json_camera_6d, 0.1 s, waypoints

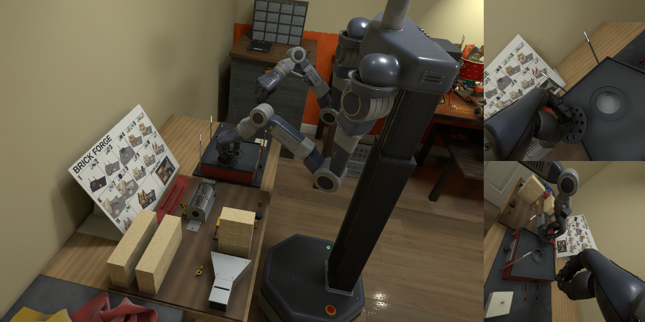R 77 -245 1333, -41 70 59, -60 28 -75, 0, tips 15 43 124, 24 50 125, 6 49 124, -10 43 56, -22 42 51. L -53 -23 1219, -8 80 59, 95 24 -20, 7, tips 15 -35 125, 24 -56 125, 6 -57 126, -10 -43 56, -22 -42 51. Base. Camera 832, 8 -80 -59
{"right": {"position": [0.077, -0.245, 1.333], "rotation": [0.689, 0.659, -0.303, -0.601, 0.284, -0.747], "gripper": 0.000, "thumb": [0.015, 0.043, 0.124], "index": [0.024, 0.050, 0.125], "middle": [0.006, 0.049, 0.124], "ring": [-0.010, 0.043, 0.056], "little": [-0.022, 0.042, 0.051]}, "left": {"position": [-0.053, -0.023, 1.219], "rotation": [0.304, -0.545, 0.782, 0.949, 0.241, -0.202], "gripper": 0.007, "thumb": [0.015, -0.035, 0.125], "index": [0.024, -0.056, 0.125], "middle": [0.006, -0.057, 0.126], "ring": [-0.010, -0.043, 0.056], "little": [-0.022, -0.042, 0.051]}, "base": [0.000, 0.000, 0.000]}

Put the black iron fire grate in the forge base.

{"right": {"position": [0.077, -0.245, 1.334], "rotation": [0.691, 0.658, -0.299, -0.597, 0.287, -0.749], "gripper": 0.000, "thumb": [0.016, 0.054, 0.119], "index": [0.022, 0.044, 0.123], "middle": [0.005, 0.044, 0.122], "ring": [-0.010, 0.043, 0.056], "little": [-0.021, 0.042, 0.051]}, "left": {"position": [-0.043, -0.040, 1.244], "rotation": [0.441, -0.502, 0.744, 0.894, 0.318, -0.315], "gripper": 0.000, "thumb": [0.016, -0.053, 0.118], "index": [0.022, -0.048, 0.122], "middle": [0.005, -0.047, 0.122], "ring": [-0.011, -0.044, 0.055], "little": [-0.021, -0.041, 0.053]}, "base": [0.000, 0.000, 0.000]}
